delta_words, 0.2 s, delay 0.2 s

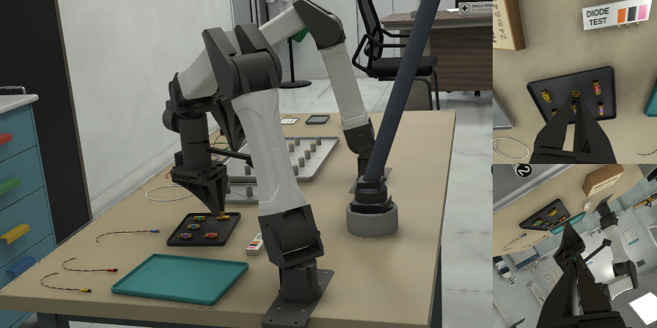R -62 402 1519, -12 33 -94, 92 -32 -23, 5. L -98 481 1345, -1 100 6, -60 4 -80, 11. Camera 1333, -2 28 96, 100 9 0

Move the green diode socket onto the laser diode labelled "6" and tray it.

R right 4 up 2 near 27 ccw 4 tipleft 11 close 5 L right 2 up 9 near 8 tipaway 3 cw 15 tipleft 1 close 10
